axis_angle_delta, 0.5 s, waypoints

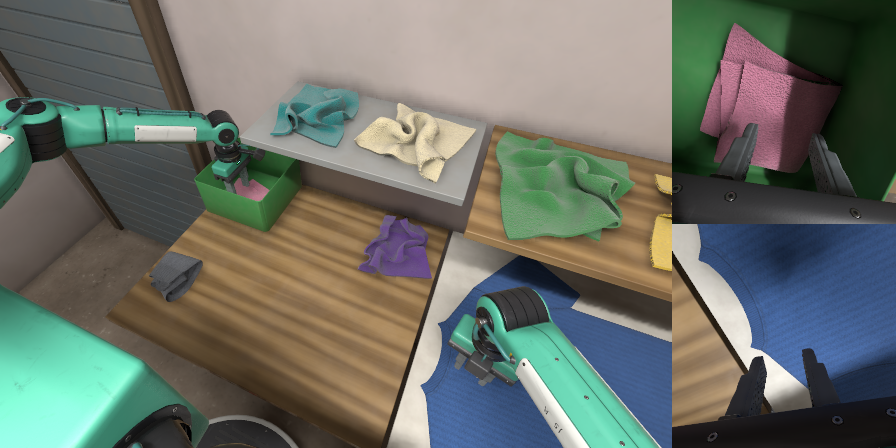R 425 -456 139, -1 -1 -100, -26 -97 2, 36. L 709 254 78, 0 -1 -100, -100 0 0, 50. Base. Camera 119 -328 808, 60 27 -75, 41 -91 -1

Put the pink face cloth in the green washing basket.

right position: 0.0 0.0 0.0
left position: -0.5 -2.5 12.7; rotation: -0.98 -0.18 -0.12 0.5
base: 0.0 0.0 0.0
